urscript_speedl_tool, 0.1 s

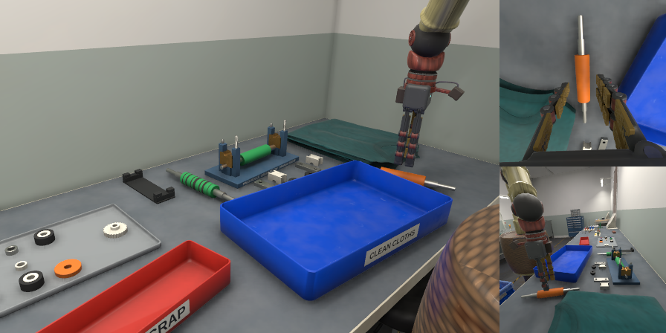R 404 353 923, 0 100 0, -50 0 -87, 50. Base. Camera 434, 1 39 92, 100 -2 0

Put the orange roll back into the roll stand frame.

speedl(in_tool([0.003, 0.002, -0.002, 0.00, 0.00, 0.00]), a=5)
rq_move(159)
set_base([0.000, 0.000, 0.00])
